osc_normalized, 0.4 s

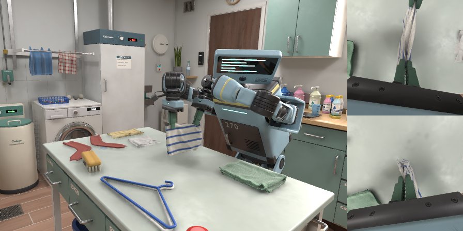R 619 -13 1029, 0 0 -100, -13 -99 0, 4. L 475 -3 1028, 41 -2 -91, -13 -99 -3, 4. Base. Camera 1337 835 1300, -64 -74 -20, -76 65 3

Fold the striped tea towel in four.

[0.059, -0.069, 0.053, 0.078, 0.029, -0.300, 0.95, 0.095, 0.067, 0.059, 0.086, 0.027, -0.305, 0.93, 0.000, 0.000, 0.000]
